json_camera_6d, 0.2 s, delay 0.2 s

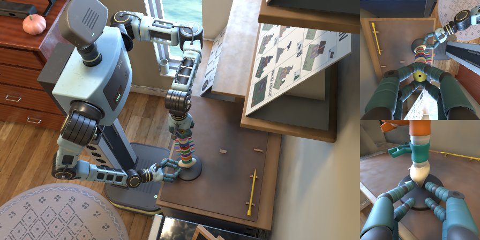R -16 230 1540, 89 -14 43, 36 80 -49, 20, tips 18 -18 131, 19 18 131, -19 19 131, -19 -18 131. L 9 46 1258, 9 49 86, -96 -18 20, 0, tips 19 1 128, 19 -6 130, -19 -4 130, -19 6 130. Base. Camera 2257, -8 -50 -87
{"right": {"position": [-0.016, 0.230, 1.540], "rotation": [0.273, -0.588, -0.761, 0.357, 0.797, -0.488], "gripper": 0.020, "thumb": [0.018, -0.018, 0.131], "index": [0.019, 0.018, 0.131], "middle": [-0.019, 0.019, 0.131], "ring": [-0.019, -0.018, 0.131]}, "left": {"position": [0.009, 0.046, 1.258], "rotation": [-0.255, 0.850, -0.461, -0.963, -0.181, 0.199], "gripper": 0.000, "thumb": [0.019, 0.001, 0.128], "index": [0.019, -0.006, 0.130], "middle": [-0.019, -0.004, 0.130], "ring": [-0.019, 0.006, 0.130]}, "base": [0.000, 0.000, 0.000]}

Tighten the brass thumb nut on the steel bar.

{"right": {"position": [-0.015, 0.231, 1.542], "rotation": [0.275, -0.590, -0.759, 0.356, 0.796, -0.489], "gripper": 0.020, "thumb": [0.018, -0.018, 0.131], "index": [0.019, 0.018, 0.131], "middle": [-0.019, 0.020, 0.132], "ring": [-0.019, -0.018, 0.132]}, "left": {"position": [0.010, 0.047, 1.256], "rotation": [-0.858, 0.477, -0.192, -0.508, -0.726, 0.464], "gripper": 0.000, "thumb": [0.019, -0.017, 0.117], "index": [0.019, 0.025, 0.108], "middle": [-0.019, 0.024, 0.109], "ring": [-0.019, -0.025, 0.109]}, "base": [0.000, 0.000, 0.000]}
